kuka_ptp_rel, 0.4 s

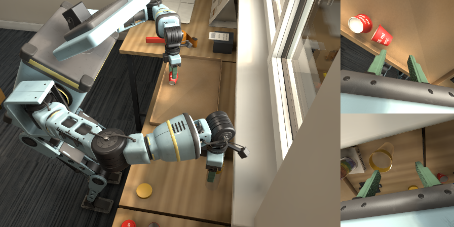R joints 132 32 -92 56 96 -98 24, 658 -301 172, -1 1 -100, 0 -100 -1, 78. L joints 122 57 -84 123 93 -94 92, 434 243 109, 0 -1 -100, 43 -90 1, 49. Torso joints 335. Base. Camera 614 -846 1002, -12 67 -73, 98 17 0

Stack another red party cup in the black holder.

R: PTP_REL {A1 -0.08, A2 -0.02, A3 -0.02, A4 -0.06, A5 -0.01, A6 0.05, A7 -0.05}
L: PTP_REL {A1 -1.96, A2 14.87, A3 -2.02, A4 0.88, A5 -2.48, A6 2.87, A7 6.91}
